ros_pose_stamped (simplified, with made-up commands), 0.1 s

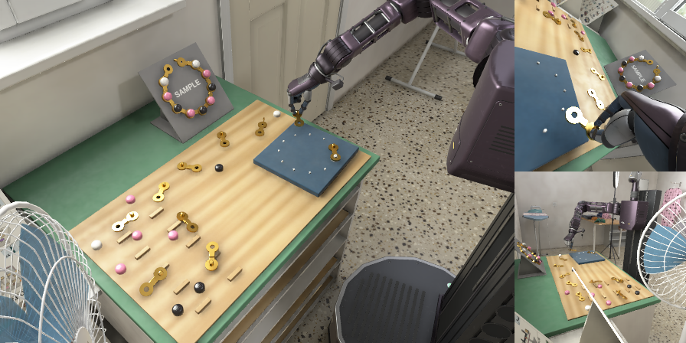R 522 -195 67, 0 0 -100, 90 44 0, 0, tips 13 31 104, 13 48 106, 6 38 53, -8 36 47, -18 35 43. Base. Camera 214 725 793, 30 -63 -71, -90 -43 0
pose: {position: {x: 0.5221, y: -0.1952, z: 0.0666}, orientation: {x: 0.528, y: 0.849, z: 0.000, w: 0.003}}
gripper: {position: 0.0000}
thumb: {thumb_x: 0.0125, thumb_y: 0.0306, thumb_z: 0.1042}
index: {index_x: 0.0133, index_y: 0.0480, index_z: 0.1056}
middle: {middle_x: 0.0055, middle_y: 0.0381, middle_z: 0.0526}
ring: {ring_x: -0.0082, ring_y: 0.0358, ring_z: 0.0469}
little: {little_x: -0.0185, little_y: 0.0351, little_z: 0.0426}
base: {forward: 0.0000, left: 0.0000, turn_left: 0.000}

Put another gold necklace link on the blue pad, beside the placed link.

pose: {position: {x: 0.4886, y: -0.1823, z: 0.0661}, orientation: {x: 0.452, y: 0.892, z: 0.000, w: 0.002}}
gripper: {position: 0.0004}
thumb: {thumb_x: 0.0143, thumb_y: 0.0406, thumb_z: 0.1011}
index: {index_x: 0.0147, index_y: 0.0375, index_z: 0.1021}
ring: {ring_x: -0.0083, ring_y: 0.0353, ring_z: 0.0474}
little: {little_x: -0.0182, little_y: 0.0353, little_z: 0.0428}
